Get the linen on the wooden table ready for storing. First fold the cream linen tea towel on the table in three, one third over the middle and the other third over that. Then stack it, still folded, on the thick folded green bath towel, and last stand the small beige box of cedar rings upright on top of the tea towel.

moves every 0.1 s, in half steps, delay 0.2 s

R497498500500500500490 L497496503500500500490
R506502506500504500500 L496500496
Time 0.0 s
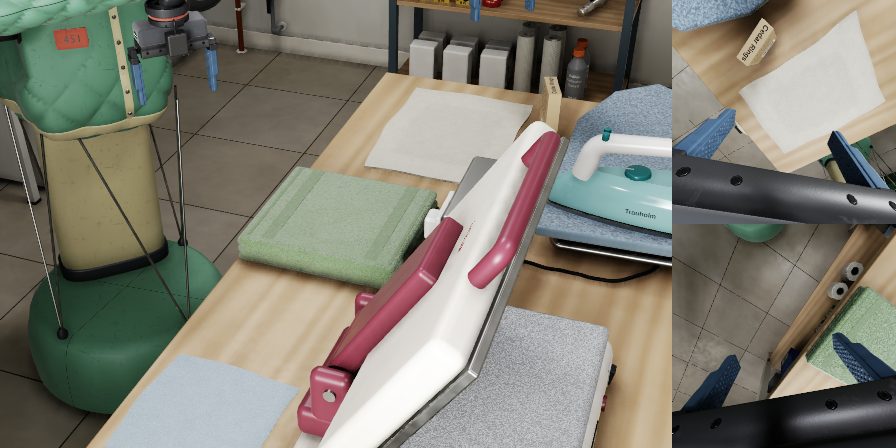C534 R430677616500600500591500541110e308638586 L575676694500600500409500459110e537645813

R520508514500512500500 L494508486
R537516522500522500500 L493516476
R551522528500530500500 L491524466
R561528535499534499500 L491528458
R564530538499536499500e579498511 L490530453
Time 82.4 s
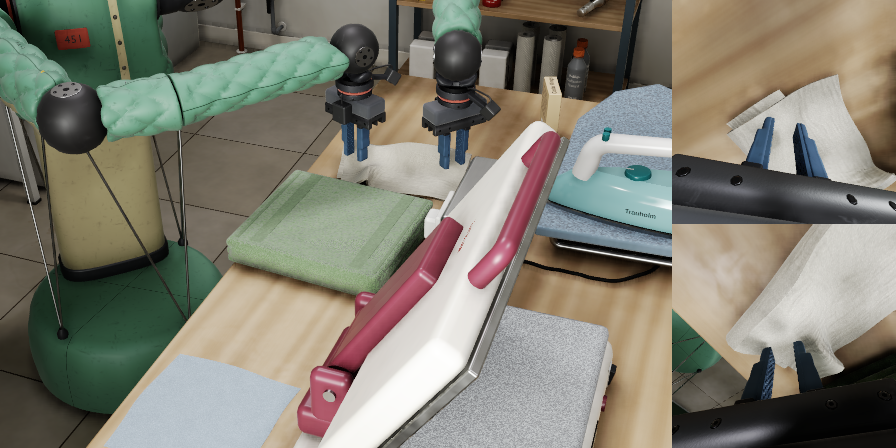C534 R504730653500600500572500431024e385680608 L549730645500600500412500453024e546643769

R503502528 L503500540
R502500533 L503496545e505526530
R500502531 L503498545e503526531
R502502527 L505498541e502522527
R502498524 L505496535e502520521
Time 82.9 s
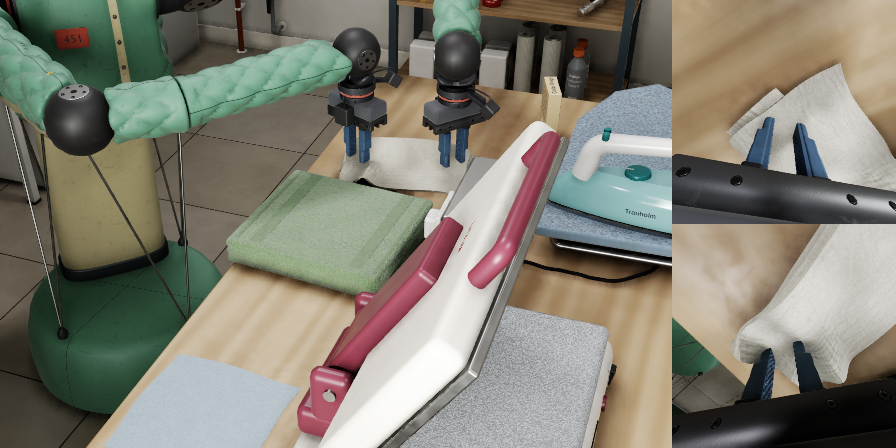C534 R505733659500600500572500431024e388682610 L550733654500600499412500453024e547647777

R502496521 L502496530e502516516
R500498520 L500496523e501514507
L500496514
L499496507
hold
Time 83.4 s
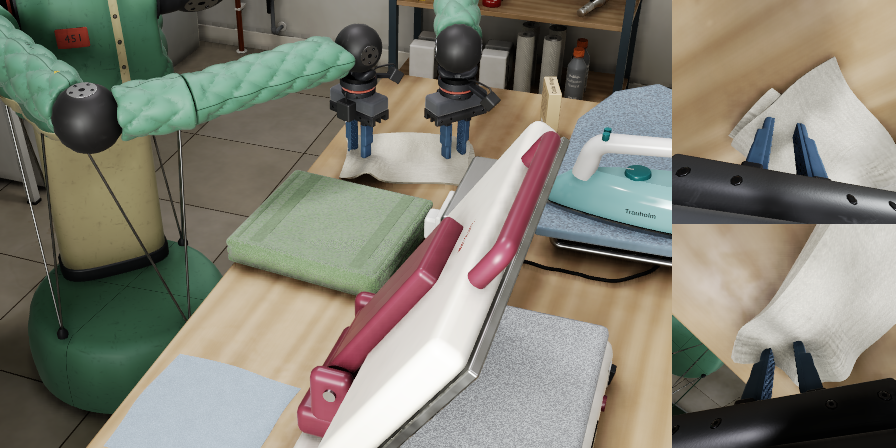C534 R505733665500600500572500431024e390682612 L551733662500600499412500453024e547653786

hold
R497484500500502500500 L499484496
R497470497 L497472489503500500500
R497464500500496500500 L491468472503502500500
R496466501500492500500 L488474455501504499500
R497474503500490500500 L487486442500506500500
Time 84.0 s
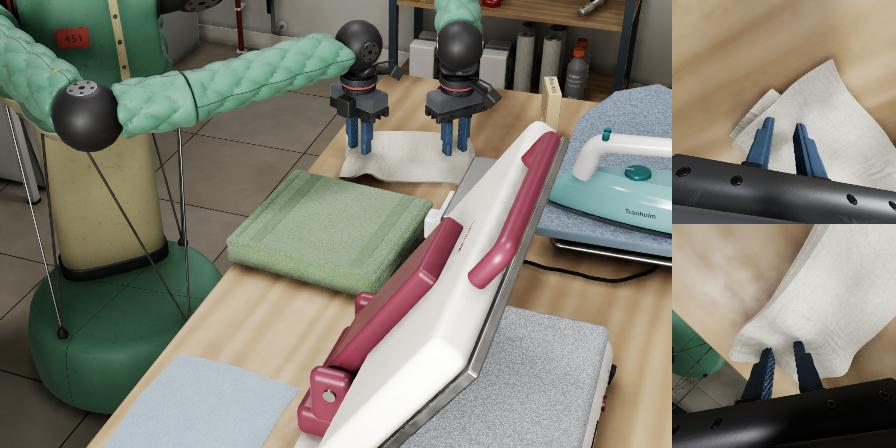C534 R506731664500600500572500430024e390681612 L551731661500600500412500453024e546652785

R497480503500488500500 L487496436500506500500
R499484504500488500500 L487502439500506500500
R497486506500490500500 L487500448499506499500
R499486507500492500500 L488498458
R497488506500494500500 L491496466499504501500
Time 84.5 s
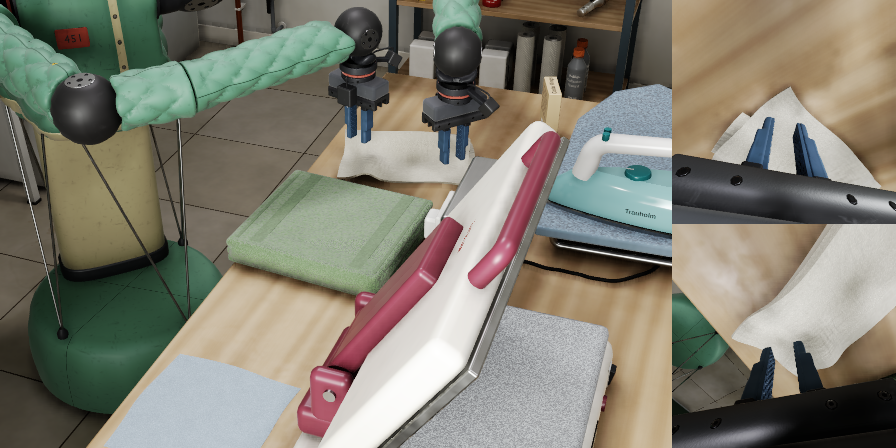C534 R505725665500600500578500437024e391678612 L549729646500600501410501457024e546643769

R497492503499496499500 L493498482
hold
hold
hold
R504504504501486501540 L499506501
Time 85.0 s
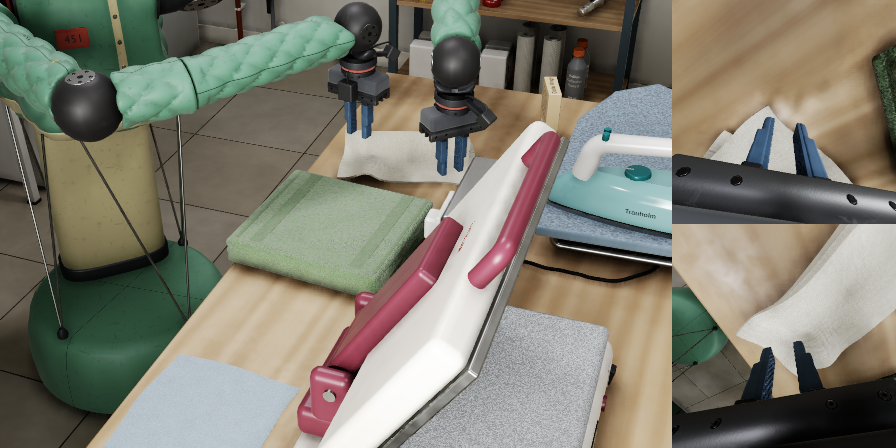C534 R505723665500600499581499441024e391677612 L547729639500600501409500460024e545640761

R510512507501472501500 L499518501
R514516508500464500500 L499526501499500499500e497496477
R514514508501466499500 L499524504e496490476
R511510514501472499500 L499516507
R509508517500478500500 L497512511
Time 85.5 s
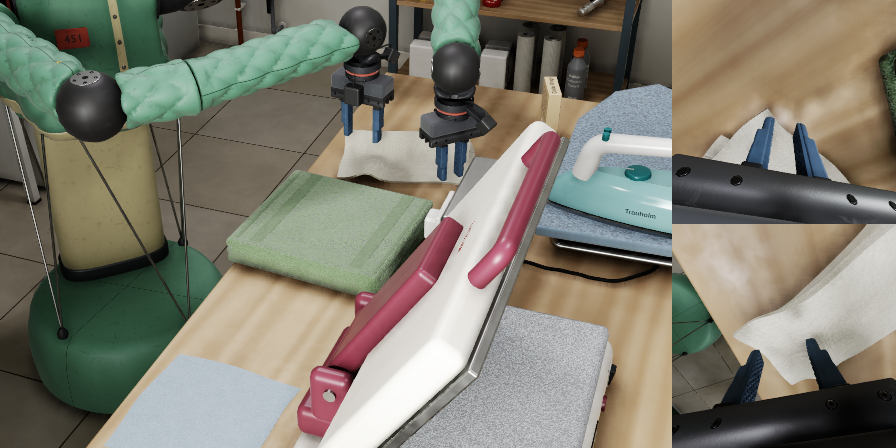C534 R508726666500600500589500455062e393678614 L547733639500600500409500459024e545640760

R507506524500484500500 L499506516
R505504527500492500500 L502500518
R502504530500496500500 L502496521
R500504528500496500500 L502496521
R502506527 L502496521
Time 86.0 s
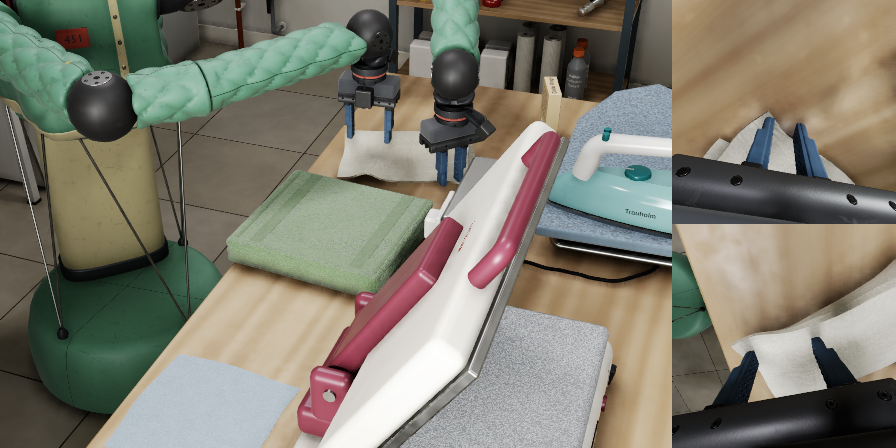C534 R510729671500600501596501471064e396679617 L548736642500600500409500460024e545640762

R502508527500498500500 L502498521
R500510525 L500498520
R502508524 L500496520
R500506520 L500496517
R500504517 L500496514
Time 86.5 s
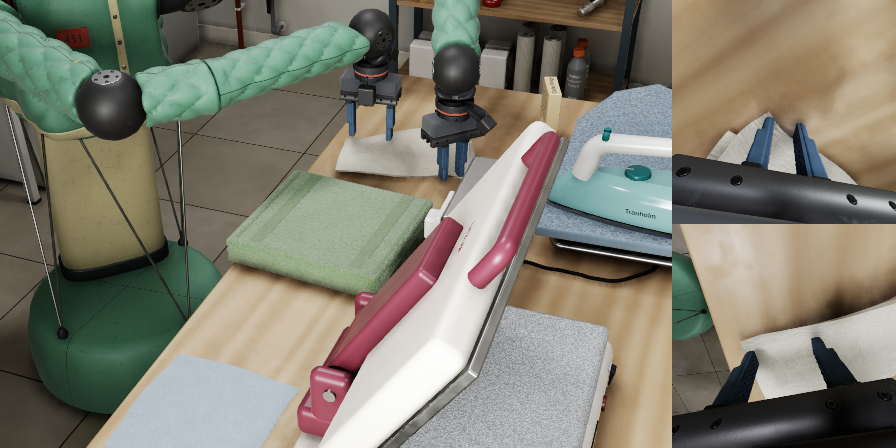C534 R511731678499600501596501474064e399680620 L549736647500600500409500459024e545641768

R499502510
hold
hold
hold
R496482499499502499500 L497486503500500500526
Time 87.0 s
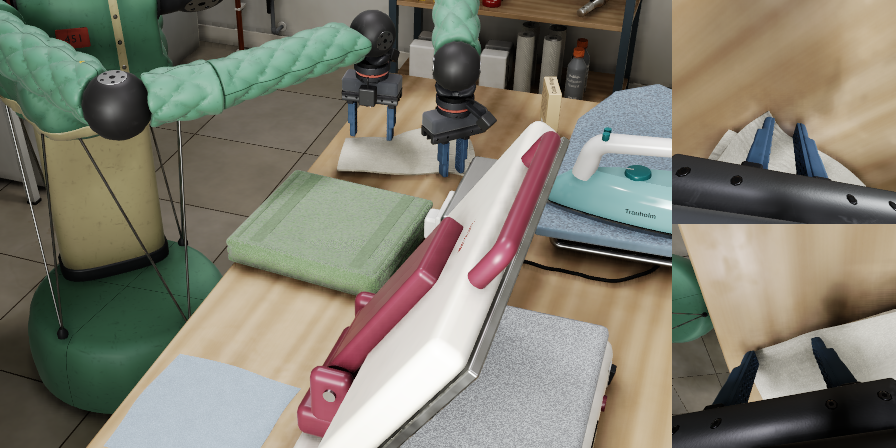C534 R512733681499600501596501474064e401681621 L549736649500600500409500460024e546642770

R493466496499506499500 L496474504500504500500
R487460487500512497500e494498494 L494468511500508500500
R481464479500518497500 L495470523500514500500e502510516
R474472466499524499500 L499478541500520500500e503526537
R471482458500530500500 L503488557500524500500e503538554
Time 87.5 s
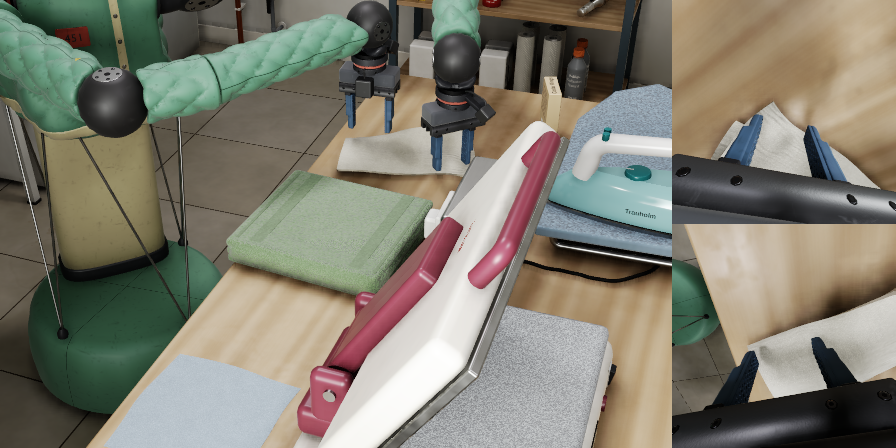C534 R510727679501600500595499468064e399679620 L549732651500600500407500463050e545641772

R471484452500532500500 L506490562500524500500e503538557
R470488454500532500500 L503492562500526500500e502544555
R471488455500530500500 L502494561500522500500
R476490459500528500500 L501496557501518499500
R481490465499524501500 L500498551501512499500
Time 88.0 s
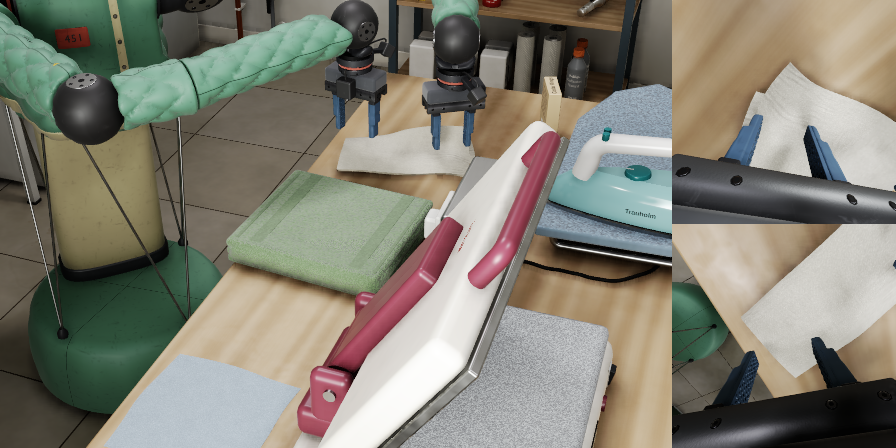C534 R504723668501600500583499444064e391678612 L550730665500600499401500484050e546651789

R484492470499522501500 L500502548500510500500
R488494477500518500500 L502506544
R489496483500514500500 L500508540500504500500
R490496487500512500500 L498508534
R491494489500510500500 L499508530
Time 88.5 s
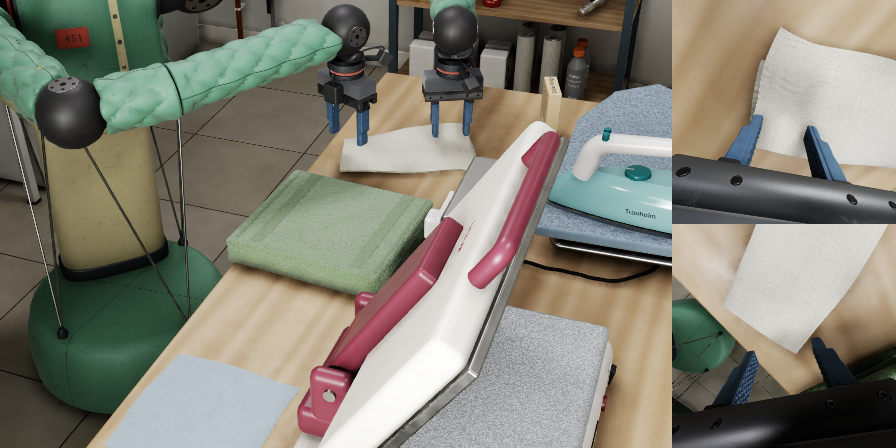C534 R500722660501600499570499429064e385678607 L551731677500600499400500493050e544665803

R494494492500506500500 L499504524
R496496493500504500500 L499504518
L497500511
R496496499
hold
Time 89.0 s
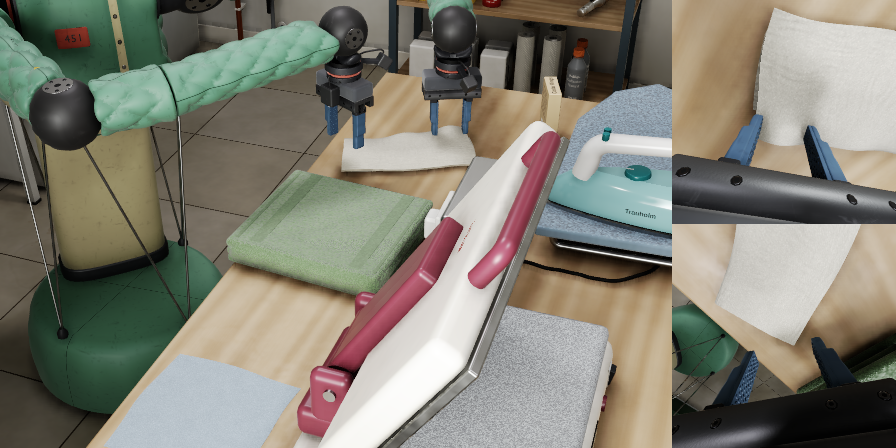C534 R499722657500600499565499424064e383678606 L551733684500600499400500494050e543674810

hold
R499498501 L498478490503494500500
L500462480503484500500
R500500500 L503458472501476499500
R499500499500498500500 L504472470500468500500
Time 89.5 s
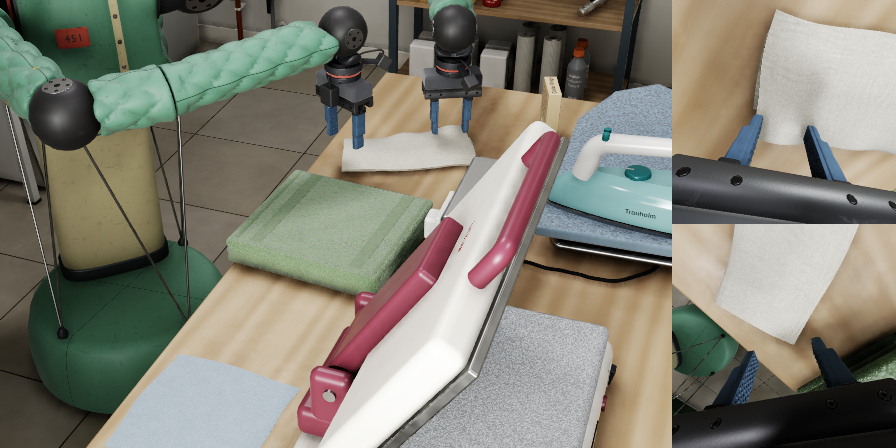C534 R499722657500600499565499424064e383678606 L551731682500600500400500491050e543673809

R500500500500496500500 L508480466500464500500
R500500500500494500500 L510488465500464500500e508452449
R500500500 L510492465500464500500e507456450
R499500499500496500500 L511492463500462500500
R499500499501496499500 L510490465499462499500
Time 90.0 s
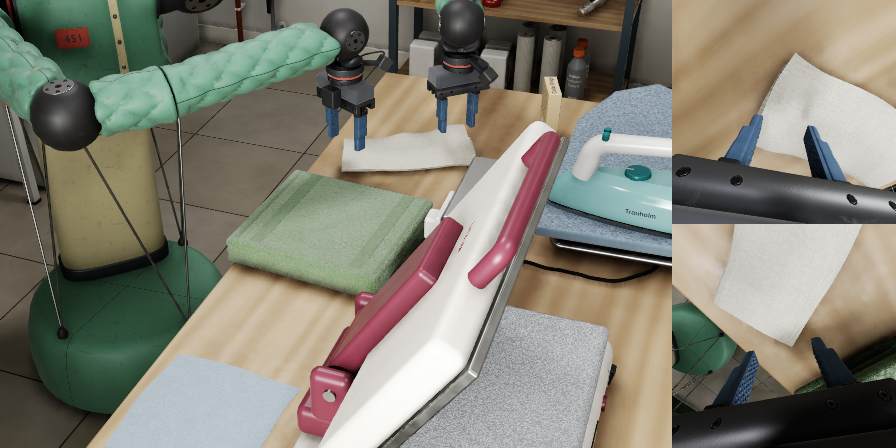C534 R499723657500600500567500426064e384678606 L553726674500600501407500462050e545660800

R499500499501494499500 L508490463499464499500
R499500499 L508492466500466500500
R500500500500496500500 L508492469500470500500
R500500500 L507492476500474500500
R500498500500498500500 L504492482499480499500
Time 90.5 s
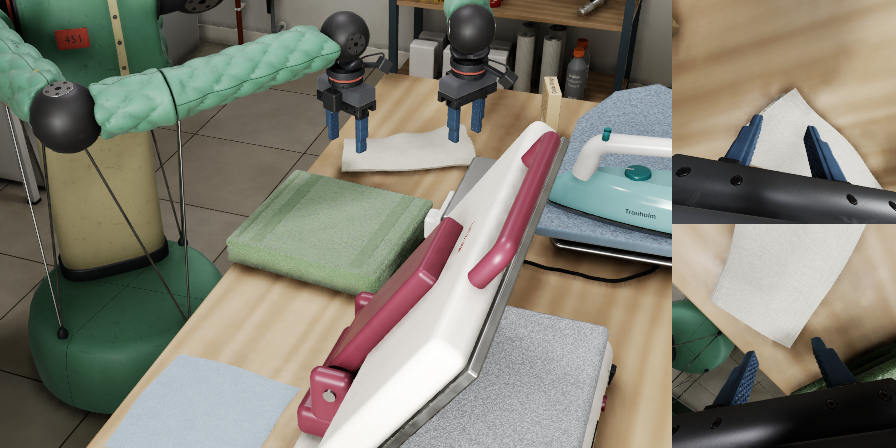C534 R500724656501600500570500428064e383679606 L556725664500600501425500434050e545650789

L500494492499488499500
hold
hold
hold
R497502500500498500540 L497500500500500500540
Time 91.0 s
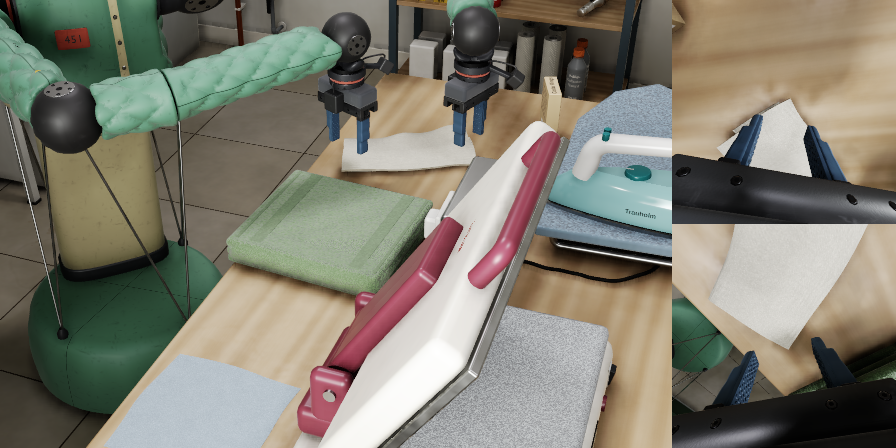C534 R500724656500600500571500429064e384679606 L558724661500600501433501426050e545646785

R497508500500498500540 L497506500500500500540
R497516500500500500540 L499514501499500501540
R497522500500500500540 L497520503499500501540
R499530501 L497528503500500500533
R499532501 L497530503499500499500
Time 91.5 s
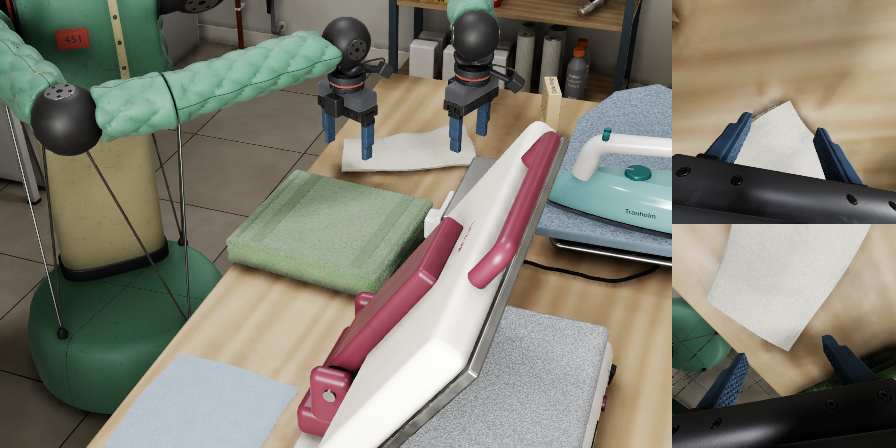C534 R500727655500600500571500430098e383680606 L558727661499600500433500426084e545647785

R497530500 L499528501
R497524500 L497526503
R497520500 L496520501
R499516501 L497514500e504506482
R499512501 L499510501
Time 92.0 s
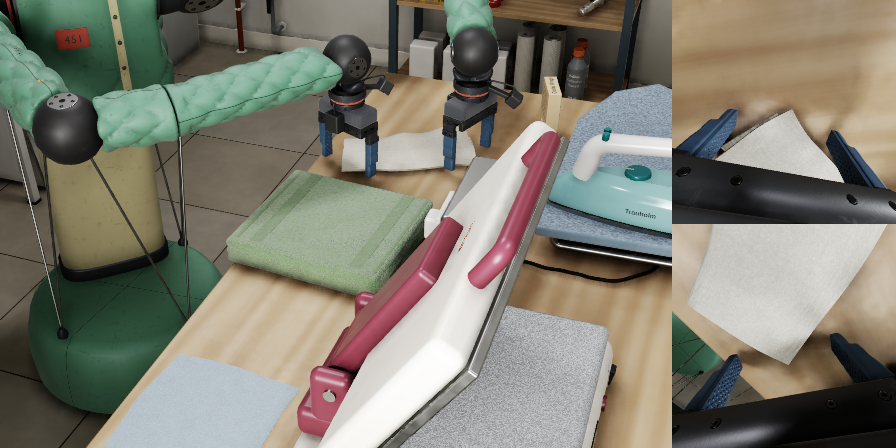C534 R500735655500600500571500430105e383684606 L558735661500600500433500426107e546648784

R499506501 L497508503
R497502500
hold
hold
R497500500499500501460 L499498501500500500460
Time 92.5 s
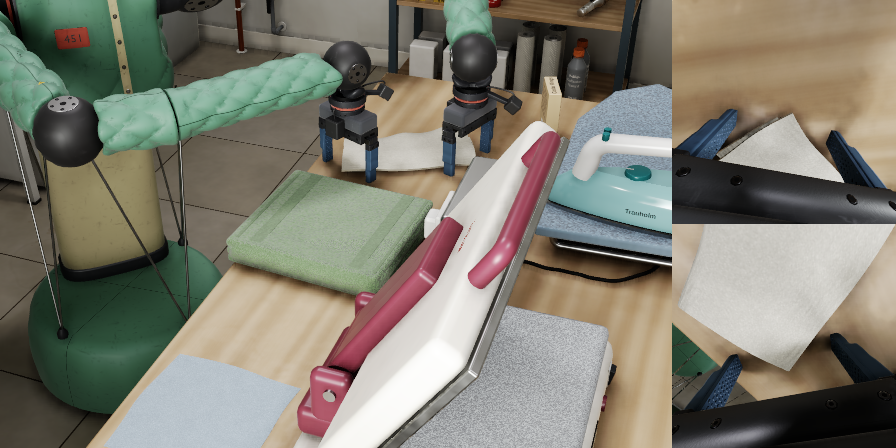C534 R500737655500600500571500430105e383686606 L558738661500600500433500426107e546649783

R497500500499500501460 L499498501500500500460
R497500500500500500460 L499498501500500500460
R499500501500500500460 L497498500500500500460
R497500503500500500460 L499498501500500500460
R497500503500500500490 L497498503500500500490
R497500503500500500490 L497498503500500500490
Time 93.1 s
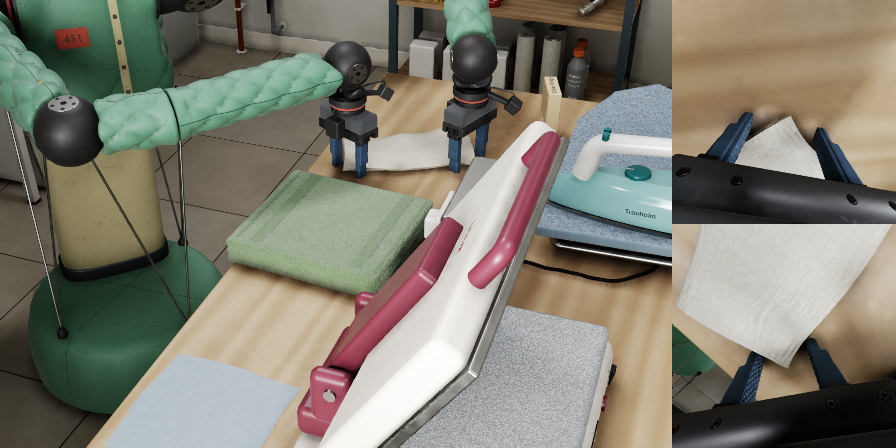C534 R500737655500600500571500430042e383686607 L558738661500600500433500426066e546649783

R497500503500500500490 L497498503500500500490
R497500500500500500490 L499498501500498500490
R497500500500500500493 L499498501500498500490
R497500500500500500493 L499498501500500500490
R500500500500500500490 L499498501500500500490
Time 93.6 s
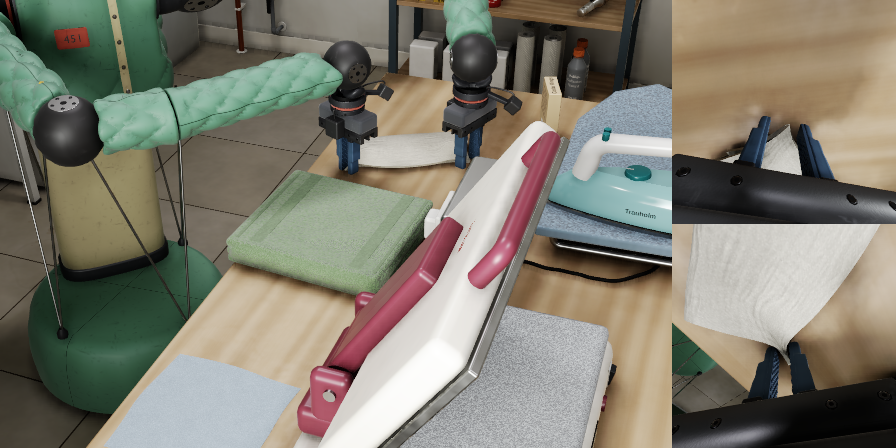C534 R500737655500600500571500430014e383686607 L558738661500600500433500426033e546649783

R499500501500500500495 L499498501500500500490
L497498500500500500490
L497498500500500500493
R497500500 L497498500500500500493
hold
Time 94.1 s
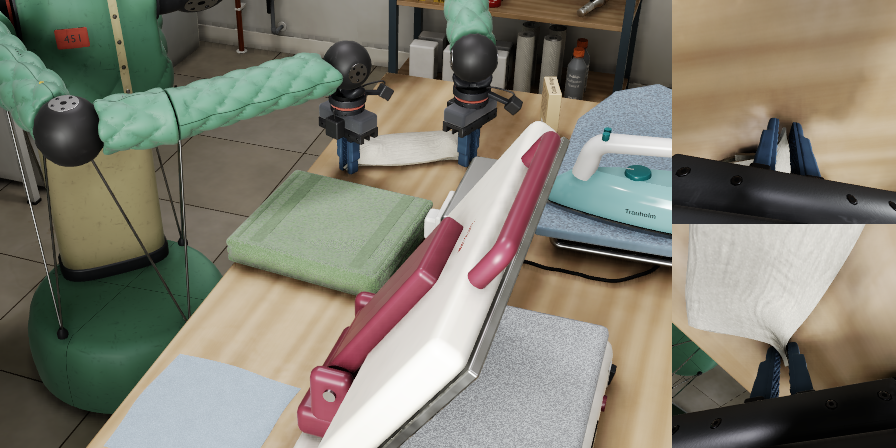C534 R500737655500600500571500430005e383686607 L558738661500600500433500426014e546649783

hold
hold
hold
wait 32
R493492499 L497490497499502499500
R491482497500502500500 L494478492499504499500
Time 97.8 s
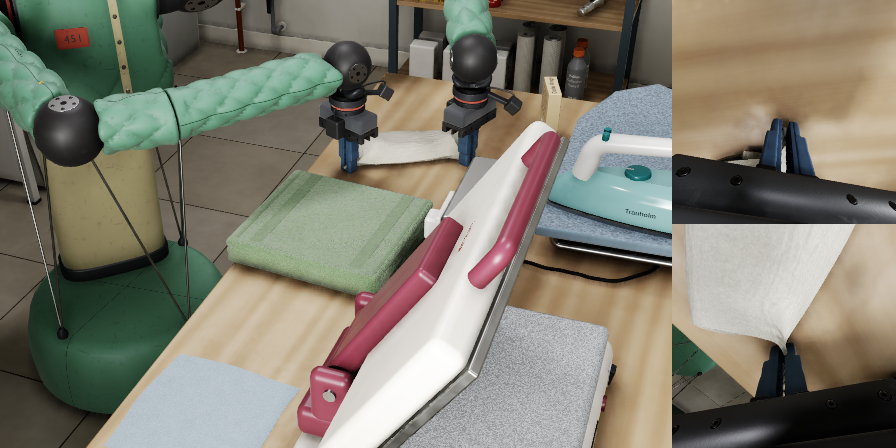C534 R500737655500600500571500430004e383686607 L557738661500600500433500425007e546649783

R486464492499504499500 L490462482500506497500
R480452489500506497500 L486450472500508494500
R477444486500510497500 L483442463500510492500
R476446485500514494500 L483444461500514489500
R480452486500514494500 L486454463500514492500
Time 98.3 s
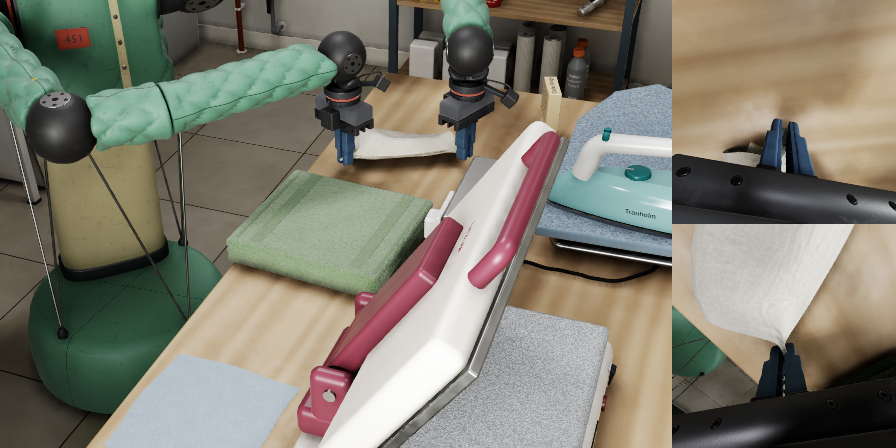C534 R498731653502600500569499427004e381683605 L555731656502600500430501429007e546646780

R483464489500510497500 L487464470500510494500
R489478494500506500500 L494476483500506494500
L499488496
hold
hold
